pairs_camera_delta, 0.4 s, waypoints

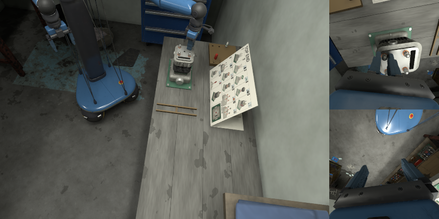R -558 -358 1157, -1 58 82, 78 -50 37, 94. L 150 -368 1207, -8 51 86, -42 76 -49, 22. Base. Camera 1046, 8 -51 -86

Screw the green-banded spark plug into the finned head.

R: position x=+0 y=+0 z=+0 | L: position x=+1 y=-7 z=-10 rotation rx=-0.4 ry=+0.2 rz=-0.1 grip=+3 | base forward=+0 left=+0 turn_left=+0.0
